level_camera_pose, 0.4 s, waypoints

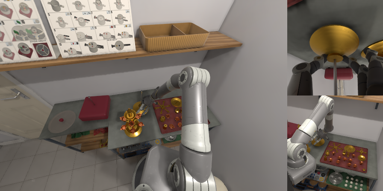R -24 834 548, -57 82 6, -13 -2 -99, 42, tips 0 -35 176, 30 95 176, 0 31 178, -30 96 176. Base. Head 18 50. Camera 907, 0 77 64, 100 0 0
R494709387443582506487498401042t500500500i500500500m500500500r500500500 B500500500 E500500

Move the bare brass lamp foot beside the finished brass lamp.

R504706378443582506488498401027t500522493m500468487
